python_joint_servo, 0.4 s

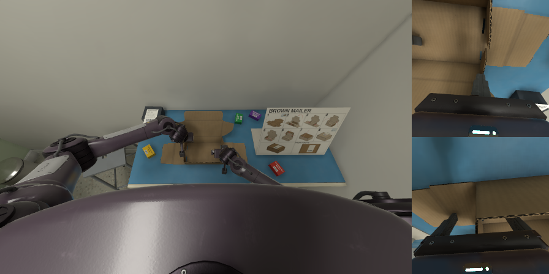R joints 2 25 -50 89 10 -53 47, 438 -108 19, 48 -1 -88, 2 100 0, 110. L joints 47 34 -81 88 -49 -47 121, 489 111 86, 35 0 -94, 1 100 0, 0. Torso joints 905. Base. Camera 115 -1 798, 48 -1 -88, -2 -100 0
right.servo_j([0.041, 0.441, -0.879, 1.556, 0.174, -0.933, 0.827])
right.gripper.move(0.110)
left.servo_j([0.819, 0.588, -1.414, 1.534, -0.857, -0.817, 2.105])
left.gripper.move(0.000)
torso.move(0.905)
base.move(0.000, 0.000, 0.000)

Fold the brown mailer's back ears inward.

right.servo_j([0.077, 0.464, -1.010, 1.519, 0.403, -0.802, 0.779])
left.servo_j([0.797, 0.618, -1.448, 1.588, -0.781, -0.854, 2.087])
